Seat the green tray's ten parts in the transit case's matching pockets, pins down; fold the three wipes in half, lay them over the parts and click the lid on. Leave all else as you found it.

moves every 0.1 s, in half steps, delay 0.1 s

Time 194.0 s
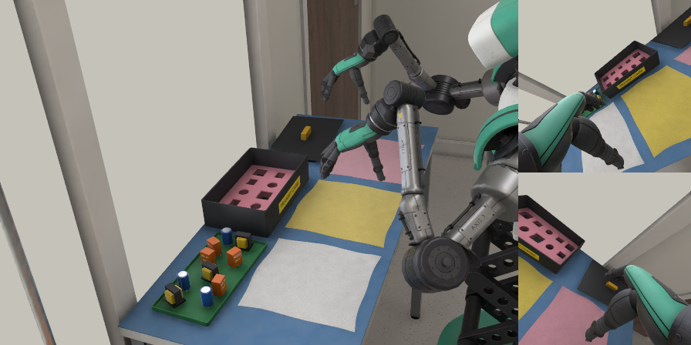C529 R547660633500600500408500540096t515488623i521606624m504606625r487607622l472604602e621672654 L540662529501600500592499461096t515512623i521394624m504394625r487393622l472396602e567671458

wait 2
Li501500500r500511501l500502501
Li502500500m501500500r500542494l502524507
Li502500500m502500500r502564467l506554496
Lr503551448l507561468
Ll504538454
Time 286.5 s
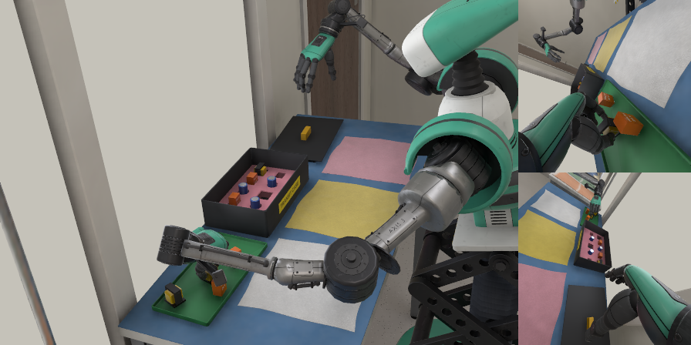C529 R532656657500600500426500433096t515488623i521606624m504606625r487607622l472604602e611660665 L458703504480592535437515424014t515474624i516433625m506457571r490460563l479461557e529666452

Lm500500497l501500498
Lm500500497r500500497l500500498
Lm500500497l500500498
L501496498m500500497r500499497l500500498
L501490498
L500474500m500500497l500499498
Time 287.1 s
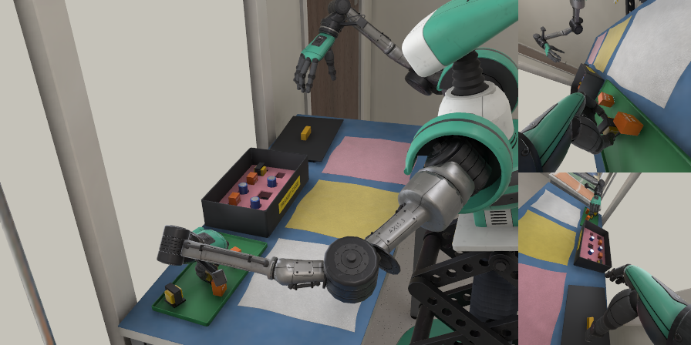C529 R532656657500600500426500433096t515488623i521606624m504606625r487607622l472604602e611660665 L458703504480592535437515424014t515474624i516433625m506457566r490460559l479460554e529666452

L500454500
L502442501500498500500m500499498r499499499
L504438505500496500500
L502446514500488500500m500499499l500499499
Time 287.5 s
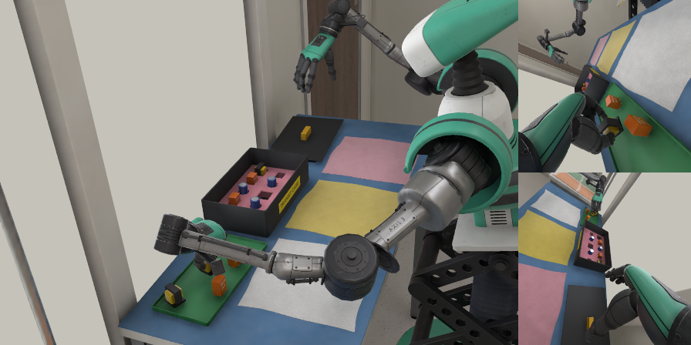C529 R532656657500600500426500433096t515488623i521606624m504606625r487607622l472604602e611660665 L458695504480592534438515423015t515474624i516433625m506456563r490459557l479460552e528664451

L503460522502480501500r500499499
L504474531502472501500
L505482536501466498500e525490468
L505486539501464498500
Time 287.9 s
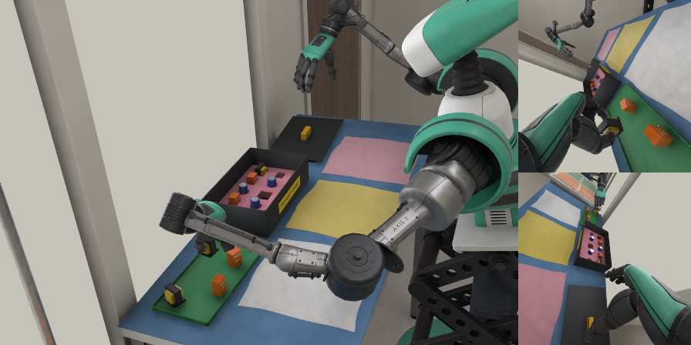C529 R532656657500600500426500433096t515488623i521606624m504606625r487607622l472604602e611660665 L458686509475592532448515416015t515474624i516433625m506455562r490458556l478459551e530662448

L506486541502464501500
L506486541502464501500
L505486539502464501500
L505486539502464501500
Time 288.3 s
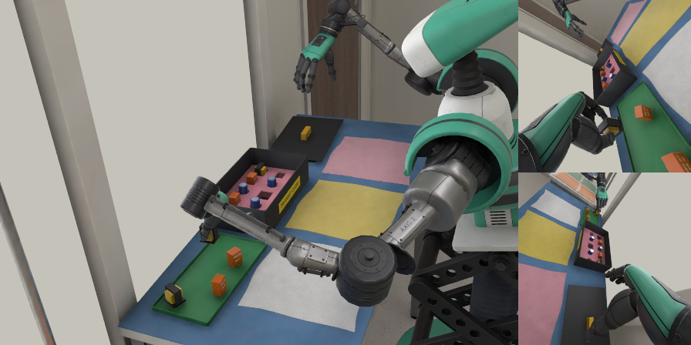C529 R532656657500600500426500433096t515488623i521606624m504606625r487607622l472604602e611660665 L459683517468592524472515405015t515474624i516433625m506455562r490458556l478459551e534660443

L505486539502466501500
L505486539502466501500
L504486541502464501500
L505486542500464500500
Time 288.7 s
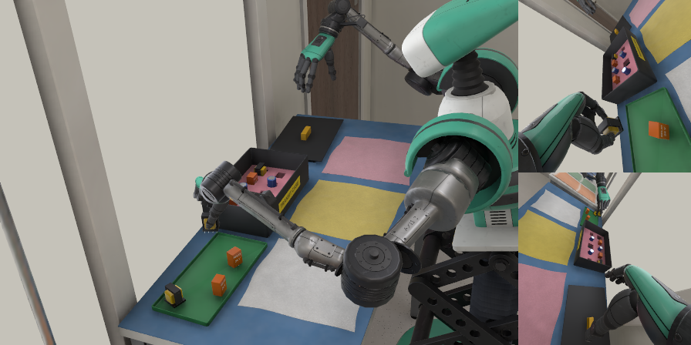C529 R532656657500600500426500433096t515488623i521606624m504606625r487607622l472604602e611660665 L460681524463592516496515401015t515474624i516433625m506455562r490458556l478459551e535658441

L505484542502464501500t502485496r500499500
L505486542502464501500
L504486541502464501500
L504488541500464500500
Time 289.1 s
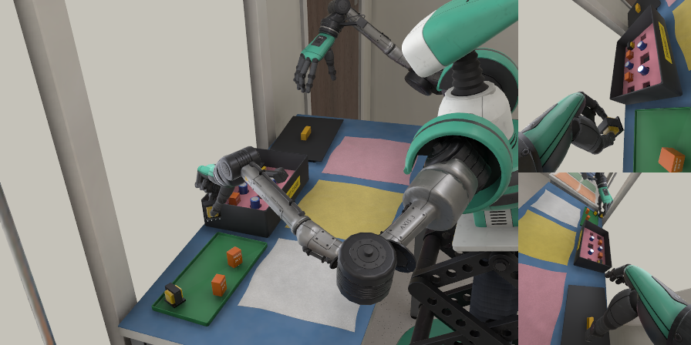C529 R532656657500600500426500433096t515488623i521606624m504606625r487607622l472604602e611660665 L460678533460591506522515404015t516474624i516433625m506455562r490457556l478459551e533658443

L504490541500464500500
L505494542500464500500
L506496541502464501500
L505498539502464501500
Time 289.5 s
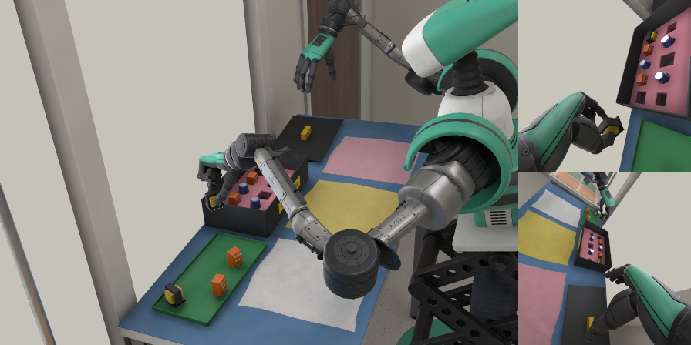C529 R532656657500600500426500433096t515488623i521606624m504606625r487607622l472604602e611660665 L461677541460592495545515412015t516474624i516433625m506455562r490457556l478459551e527661451

L505496539499464502500e470508555
L504498541499464502500
L504496541500464500500
L505500539500464500500
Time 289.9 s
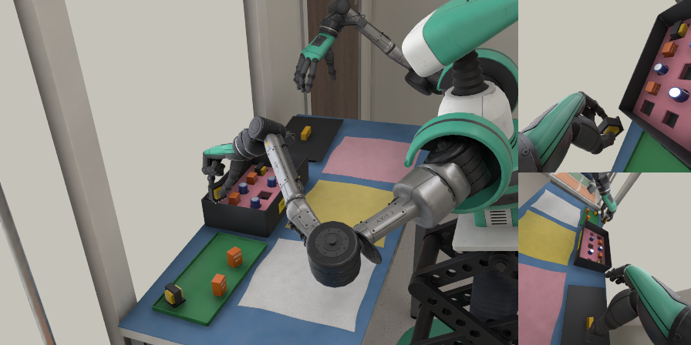C529 R532656657500600500426500433096t515488623i521606624m504606625r487607622l472604602e611660665 L462676549462591485566516427015t516474624i516433625m506455562r490457556l478459551e521664462

L505498539499464502500
L505500539499466502500
L504500541502466501500
L506512538500472500500
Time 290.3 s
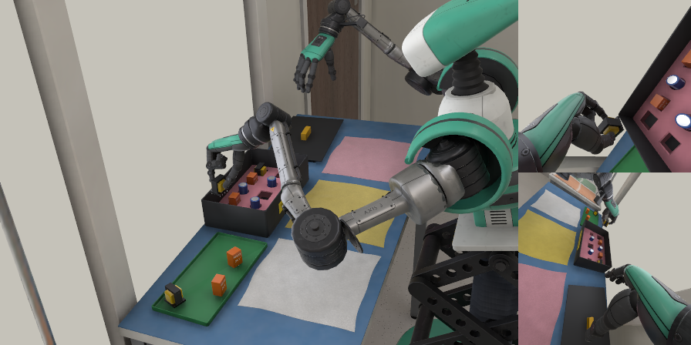C529 R532656657500600500426500433096t515488623i521606624m504606625r487607622l472604602e611660665 L463677556467592476583516446015t516474624i516433625m506455562r490457556l478459551e517665477

L505526532499480502500
L504542524499490502500
L502554514500496500500
L499556507e505518496
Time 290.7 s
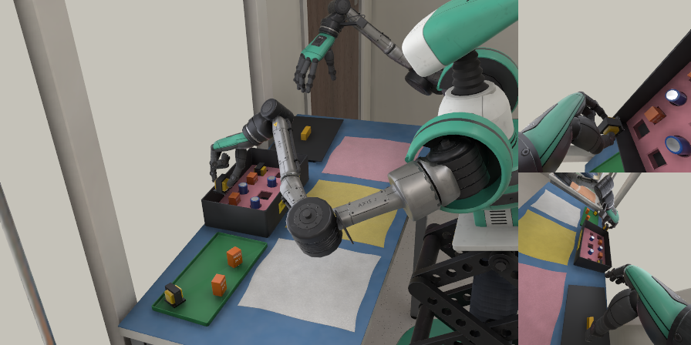C529 R532656657500600500426500433096t515488623i521606624m504606625r487607622l472604602e611660665 L464682563471591471590516460015t516474624i516433625m506455562r490457556l478459551e516667487

L499554504
L499542502
L500528500
L500512500
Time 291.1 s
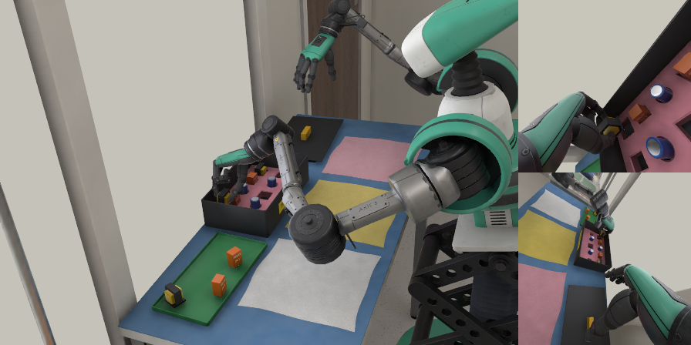C529 R532656657500600500426500433096t515488623i521606624m504606625r487607622l472604602e611660665 L464693564472592471590515460015t516474624i516433625m506455562r490457556l478459551e517671487

L500504500
hold
hold
L501502498
L501506498
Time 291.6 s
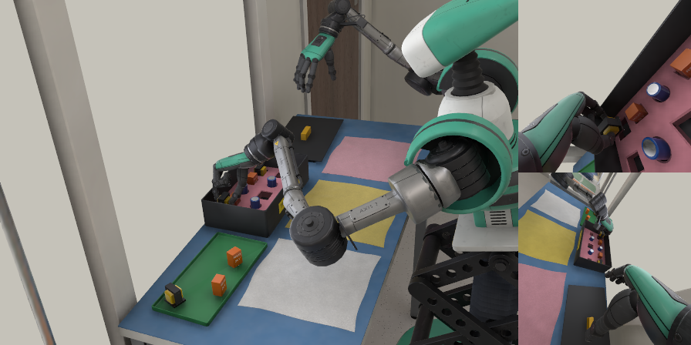C529 R532656657500600500426500433096t515488623i521606624m504606625r487607622l472604602e611660665 L463695564472592471590516460015t516474624i516433625m506455562r490457556l478459551e517672487

L500510497500500503500
L498510499
L498510499
L498510499
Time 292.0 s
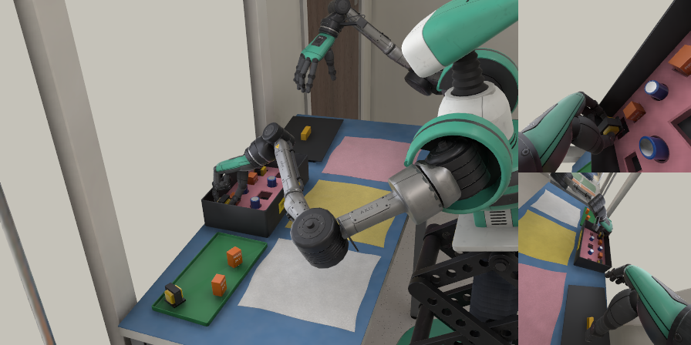C529 R532656657500600500426500433096t515488623i521606624m504606625r487607622l472604602e611660665 L463697564470591472590517460015t516474624i516433625m506455562r490457556l478459551e518673486

L500510500
L500510500
L502510501
L501510498t500486496
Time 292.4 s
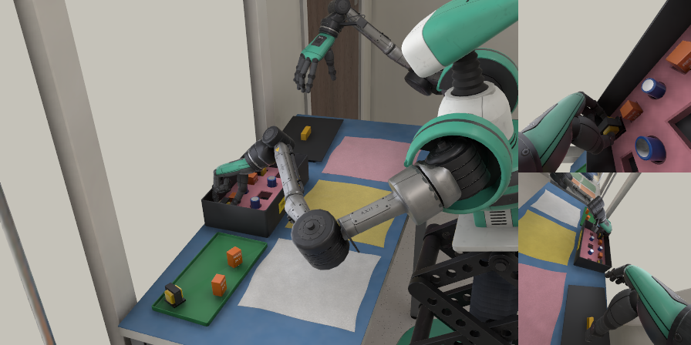C529 R532656657500600500426500433096t515488623i521606624m504606625r487607622l472604602e611660665 L463699564470591472590517460015t516474624i516433625m506455562r490457556l478459551e518674486

L501508498
L501508498
L500508500
L500510500
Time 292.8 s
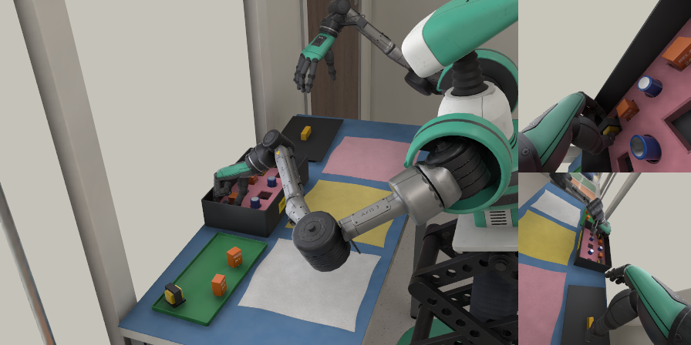C529 R532656657500600500426500433096t515488623i521606624m504606625r487607622l472604602e611660665 L463701564470591472590517460015t515474624i516433625m506455562r490457556l478459551e518674485

L500510500499500502500
L500498500500500500500
hold
L498498499
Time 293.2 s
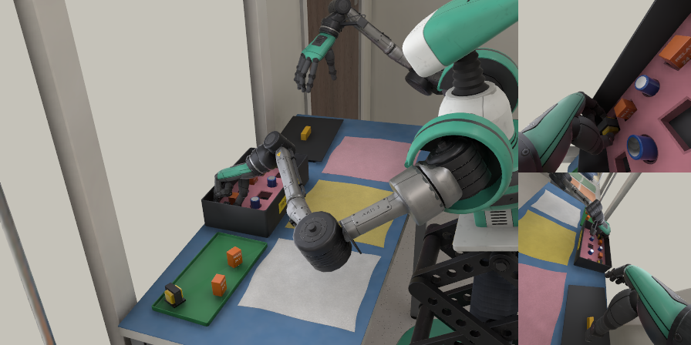C529 R532656657500600500426500433096t515488623i521606624m504606625r487607622l472604602e611660665 L463702564470591471590517460015t514474624i516433625m506455562r490457556l478459551e519675486

hold
hold
hold
L501498498499500502500t502489498i501511498
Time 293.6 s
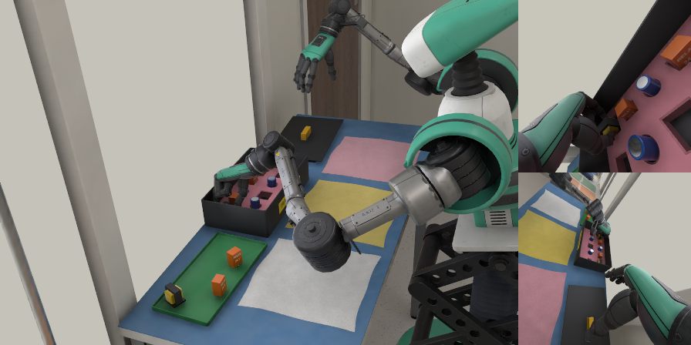C529 R532656657500600500426500433096t515488623i521606624m504606625r487607622l472604602e611660665 L463702564471591472590517460015t515474624i516433625m506455562r490457556l478459551e519675485

Lt500496499i500504499
Lt500501500i500499500
hold
L500498500t500502500i501498500
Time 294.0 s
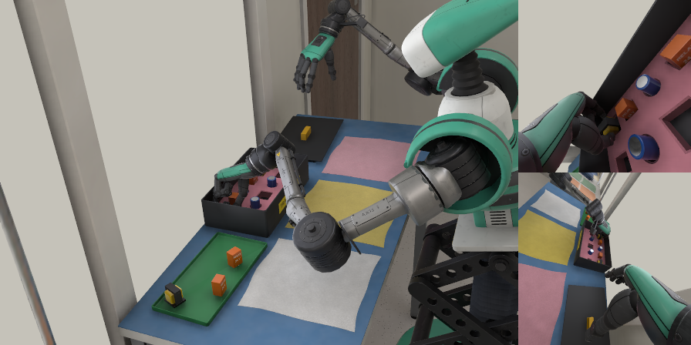C529 R532656657500600500426500433096t515488623i521606624m504606625r487607622l472604602e611660665 L463702564470591471590517460016t515475624i515432625m506455562r490457556l478459551e519675485

Li500499500
Li500499500
hold
Lt500501500m500501503r500501502l500501501
Li500499500m500501507r500502504l501503503
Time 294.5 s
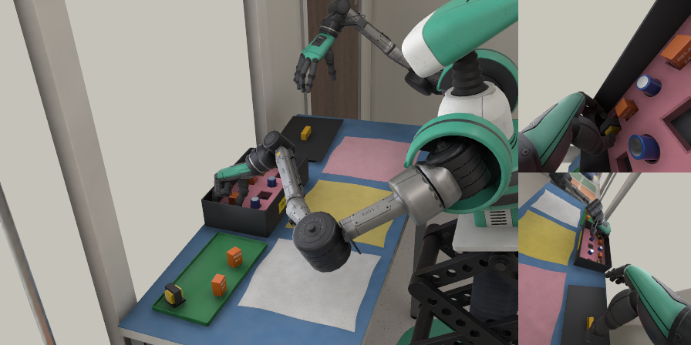C529 R532656657500600500426500433096t515488623i521606624m504606625r487607622l472604602e611660665 L463701564470591471590517460019t515476624i516430625m506455562r490457556l478459551e519675485

Lt500501500m500501509r500501503l501502505
L500496500t500501500r500501506
L501490498i499499500m500500505l500500502
L501478498r500501505l500499503
